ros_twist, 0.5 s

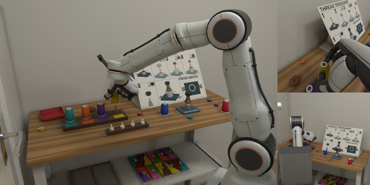R 715 -88 965, 63 -2 -77, -4 -100 -1, 17, tips 25 40 154, 24 92 156, 9 64 89, -15 61 80, -31 60 72. Base. Camera -62 684 1378, 59 -73 -34, -78 -62 -2

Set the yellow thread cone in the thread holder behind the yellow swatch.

twist: {linear: {x: 0.001, y: -0.009, z: -0.018}, angular: {x: 0.02, y: 0.01, z: -0.02}}
gripper: {position: 0.001}
thumb: {thumb_x: 0.000, thumb_y: 0.000, thumb_z: 0.000}
index: {index_x: 0.000, index_y: 0.000, index_z: 0.000}
middle: {middle_x: 0.000, middle_y: 0.000, middle_z: 0.000}
ring: {ring_x: 0.000, ring_y: 0.000, ring_z: 0.000}
little: {little_x: 0.000, little_y: 0.000, little_z: 0.000}
cmd_vel: {linear: {x: 0.000, y: 0.000}, angular: {z: 0.000}}
